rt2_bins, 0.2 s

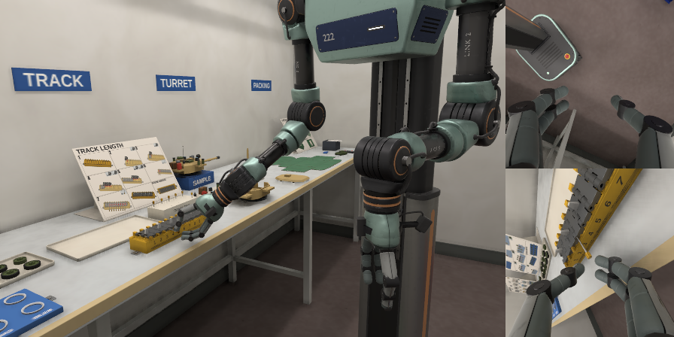R 419 -379 51, 61 -48 -64, -61 23 -76, 14, tips 0 -16 145, 12 15 146, -12 15 147. L 333 235 102, -4 0 -100, 65 76 -2, 62, tips 0 40 146, 12 -39 147, -12 -39 147. Base. Camera 861 568 441, -59 -78 -20, -80 61 -3

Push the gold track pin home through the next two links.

0 131 133 128 98 156 160 227 128 128 128 128 128 128 128 128 128 128 128 128 128 128 128 131 128 128 128 128 128 128 128 128 128 128 128 128
